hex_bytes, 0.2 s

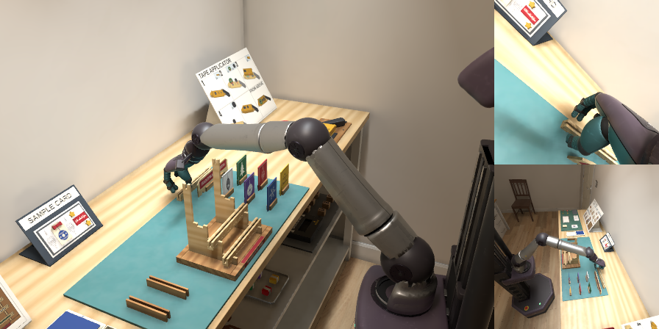R -223 753 1256, 6 99 13, -90 0 44, 32, tips 14 24 125, 23 70 125, 6 71 126, -10 40 66, -22 39 60. Base. Camera 796, -1 47 88, 100 2 0

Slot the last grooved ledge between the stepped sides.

8047F8850800800800A9A800800800800800800800800800800800800800800800800800800
